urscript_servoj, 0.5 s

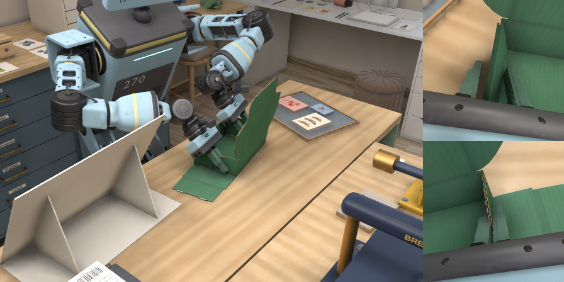R joints 118 38 -97 102 -131 56 -118, 649 -132 25, 68 20 -70, 29 -96 0, 2. L joints 133 12 -112 102 63 -87 107, 569 72 28, 59 29 -75, 29 -95 -14, 35. Torso joints 385. Base. Camera 1446 -962 808, -61 60 -52, 70 72 0
servoj([2.0583, 0.6647, -1.6911, 1.7781, -2.2916, 0.9724, -2.0576]) # right
rq_move(250) # right
servoj([2.3246, 0.2171, -1.9590, 1.7781, 1.0947, -1.5213, 1.8718]) # left
rq_move(174) # left
set_torso([0.385])
set_base([0.000, 0.000, 0.0000])

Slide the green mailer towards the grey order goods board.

servoj([2.0398, 0.6686, -1.6959, 1.7744, -2.3228, 0.9447, -2.0487]) # right
rq_move(173) # right
servoj([2.3136, 0.2197, -1.9833, 1.7843, 1.0610, -1.5153, 1.8844]) # left
rq_move(239) # left
set_torso([0.384])
